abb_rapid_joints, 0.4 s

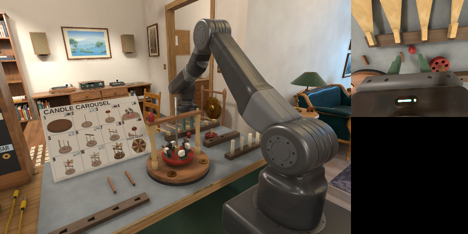R joints 5 57 61 0 62 -5, 680 -121 945, -1 0 -100, 0 -100 0, 44. Torso joints 531. Base. Camera -129 443 1319, 82 -49 -31, -53 -85 -4
MoveAbsJ [5.1,57.3,61.3,0.1,61.8,-5.4], vmax, fine, tool0;
g_MoveTo 44.3;
Set_torso [531.5];
Set_base [0.0,0.0,0.0];

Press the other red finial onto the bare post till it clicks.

MoveAbsJ [5.6,58.4,60.0,0.0,61.5,-5.8], vmax, fine, tool0;
Set_base [0.1,0.0,0.0];
